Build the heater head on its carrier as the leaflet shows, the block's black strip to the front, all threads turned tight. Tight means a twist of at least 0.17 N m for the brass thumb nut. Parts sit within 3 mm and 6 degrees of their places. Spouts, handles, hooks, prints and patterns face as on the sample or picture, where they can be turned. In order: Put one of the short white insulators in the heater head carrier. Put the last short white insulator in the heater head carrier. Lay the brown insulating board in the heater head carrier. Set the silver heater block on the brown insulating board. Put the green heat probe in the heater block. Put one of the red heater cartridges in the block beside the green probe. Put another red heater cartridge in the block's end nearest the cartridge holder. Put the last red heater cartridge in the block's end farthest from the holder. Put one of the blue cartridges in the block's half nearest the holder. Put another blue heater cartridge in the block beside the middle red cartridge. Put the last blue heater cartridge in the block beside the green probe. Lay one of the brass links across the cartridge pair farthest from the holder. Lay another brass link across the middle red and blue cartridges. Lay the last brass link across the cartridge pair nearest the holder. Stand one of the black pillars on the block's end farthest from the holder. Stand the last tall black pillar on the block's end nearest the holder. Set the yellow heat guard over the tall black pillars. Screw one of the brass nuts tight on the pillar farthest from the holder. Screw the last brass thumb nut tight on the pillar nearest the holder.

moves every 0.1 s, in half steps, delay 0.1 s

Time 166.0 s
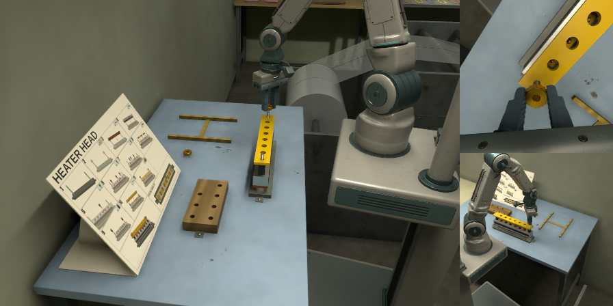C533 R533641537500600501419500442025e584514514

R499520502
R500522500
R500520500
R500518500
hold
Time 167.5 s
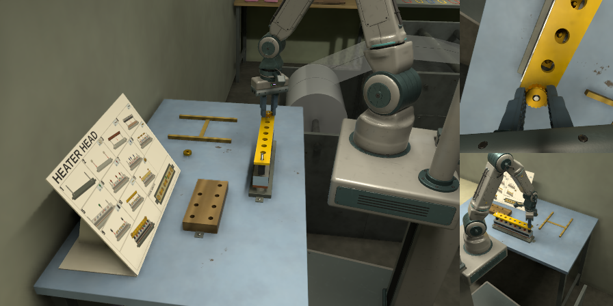C533 R533647537501600499403500476025e578516515

R499502502500618500500
R497500501500618500500
R497500501500618500500
R497500501500618500500
R497500501500620500500
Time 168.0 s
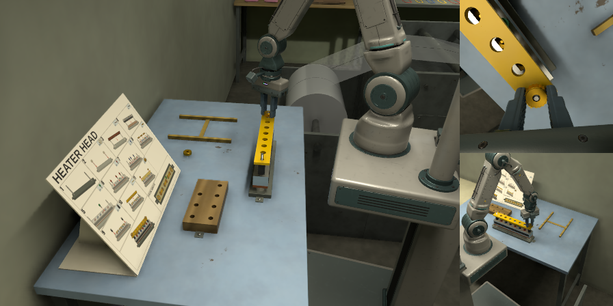C533 R533647537500600499431501573024e575515510

R497500501500620500500
R497500501500618500500
R497500501499618502500
R497498501499618502500
R497498501499618502500
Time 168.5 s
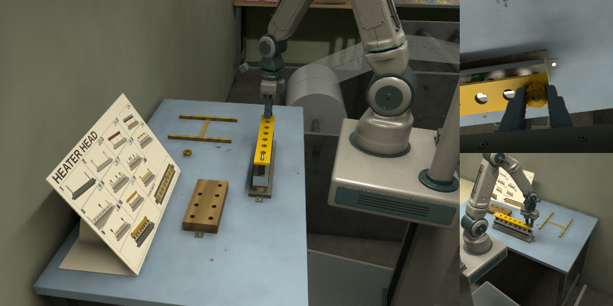C533 R533647537500600500531500595024e571515504

R497498501499618502500
R497498501499618502500
R497498501499618502500e479506469
R497498501499618502500
R497498501499618502500
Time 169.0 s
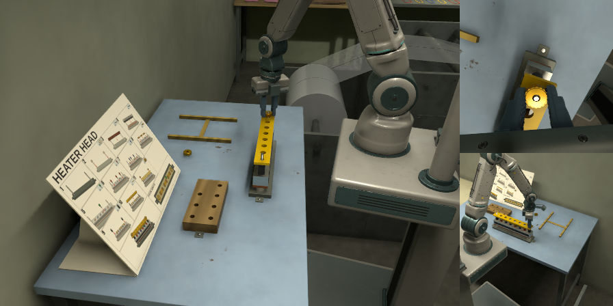C533 R533647537499600501598500519025e567516497

R499498502499618502500
R499498502499620502500
R499498502500620500500
R499498502500618500500
R499498502500618500500
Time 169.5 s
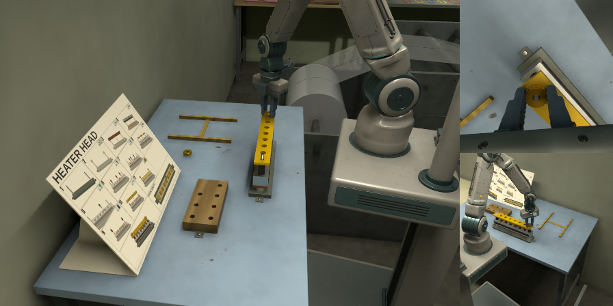C533 R533647537500600501563501423024e561519489

R499500502500618500500
R499500502500618500500
R499500502500618500500
R499500502500618500500
R499500502500616500500
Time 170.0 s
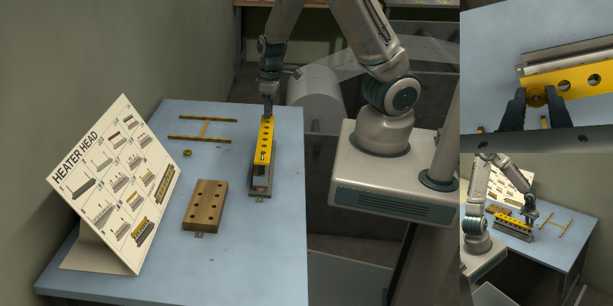C533 R533647537501600500463500407024e553524480

R499500502500600500500
R499498502500578500500
R499498502500544500500
hold
hold
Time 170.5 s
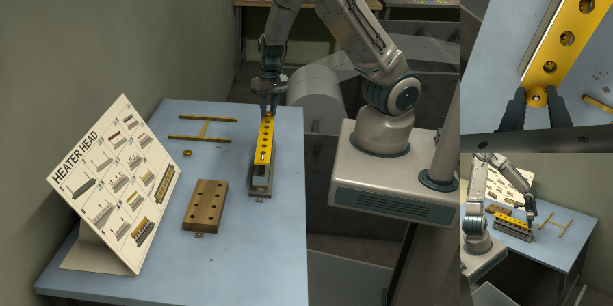C533 R533647537500600500408500460024e546530472

hold
R499500502500500500514
hold
hold
R501500498500498500500
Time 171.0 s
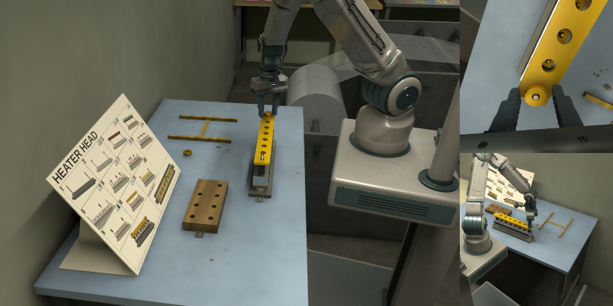C533 R533647537500600500408500462038e546530472

R501500498502482501500
R502500501502456501500
R502500501502426501500
R500500500500402500500
R500500500500388500500
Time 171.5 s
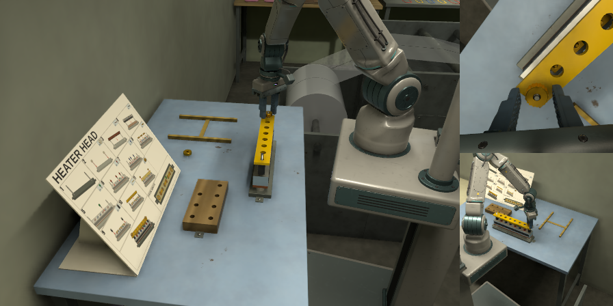C533 R533647537500600501429501430038e549527475

R500500500502382501500
R500500500502380501500
R500500500500382500500
R500500500500382500500
R500500500500382500500
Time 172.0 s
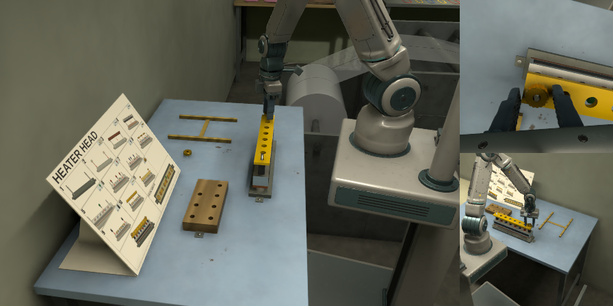C533 R533647537499600501516501401038e557520486

R500498500500382500500
R500498500500382500500
R500500500500382500500
R500500500500382500500
R500500500500382500500
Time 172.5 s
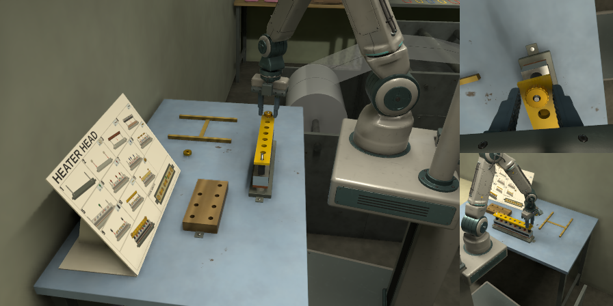C533 R533647537499600500597500477038e564517495

R500500500500382500500
R500500500500382500500
R500500500500382500500
R500500500500382500500
R500500500500382500500
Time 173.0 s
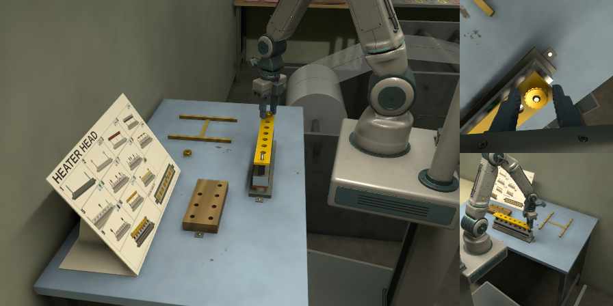C533 R533647537500600499567501575038e569516502

R500500500500382500500
R500500500500382500500
R502500501500392500500
R502498501500410500500
R500500500500438500500
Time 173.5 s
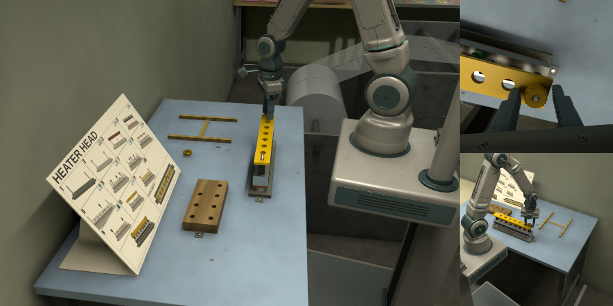C533 R533647537501600499471501596038e572516507

R500500500500470500500e499500497
R500500500500492500483
hold
R501500498500502500500
hold
